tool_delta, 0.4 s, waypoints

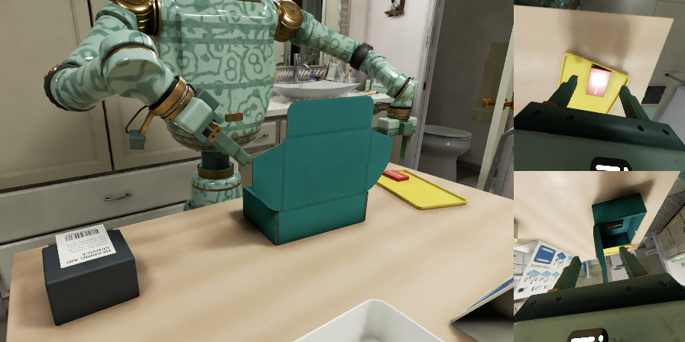R -43 162 569, 64 70 33, -46 1 89, 70. L 421 305 1015, 0 100 0, 92 0 39, 76. Base. Camera 372, 0 33 94, 100 0 0

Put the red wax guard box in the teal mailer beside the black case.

R500500500 L488499537500500500497 B500500500
